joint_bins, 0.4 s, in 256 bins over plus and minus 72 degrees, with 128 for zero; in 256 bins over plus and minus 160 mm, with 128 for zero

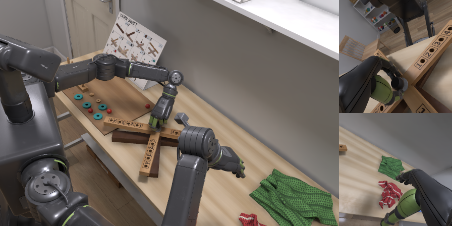R joints 88 66 -51 112 -103 98 -140, 459 -317 365, 0 0 -100, 100 0 0, 96, tips 15 -12 123, 21 106 124, 4 106 125, -13 107 122, -28 104 102. L joints 82 21 -89 50 119 -100 -115, 513 141 114, 0 -1 -100, 81 58 -1, 31, tips 15 -23 124, 25 -68 126, 6 -69 125, -10 -43 56, -22 -41 51. Torso joints 428. Base. Camera 74 -659 1023, 39 63 -67, 89 -45 9

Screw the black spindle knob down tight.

128 128 128 128 128 128 128 255 128 128 128 128 128 128 128 128 128 128 128 128 128 128 128 127 150 127 159 132 167 181 101 128 129 128 128 126 128 128 127 128 128 130 129 127 128 128 127 128 128 128
